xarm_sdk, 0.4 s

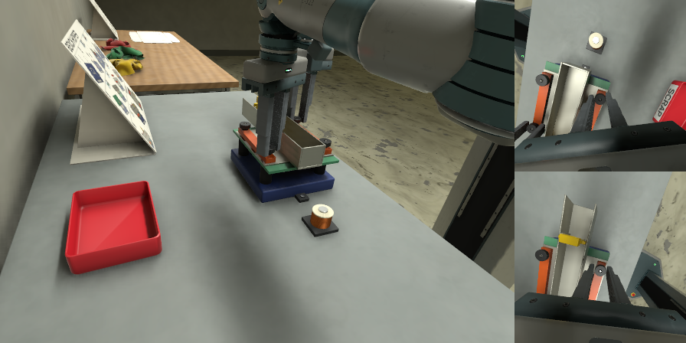R 502 -111 913, 0 1 -100, -94 -34 0, 30. L 604 46 913, 0 0 -100, 76 65 0, 28. Base. Camera 736 568 1175, -18 -84 -51, -98 17 7
right.set_servo_cartesian([502.1, -110.8, 912.6, -179.9, 0.3, -69.9])
right.set_gripper_position(198)
left.set_servo_cartesian([604.3, 46.4, 913.4, 179.9, 0.1, 130.8])
left.set_gripper_position(185)
base.move(0.0, 0.0, 0.0)

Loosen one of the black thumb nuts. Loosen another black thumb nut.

right.set_servo_cartesian([501.7, -111.2, 912.7, -179.7, -0.2, -16.0])
right.set_gripper_position(91)
left.set_servo_cartesian([604.5, 47.3, 913.5, 179.9, 0.0, 184.9])
left.set_gripper_position(91)
base.move(0.1, 0.1, 0.0)
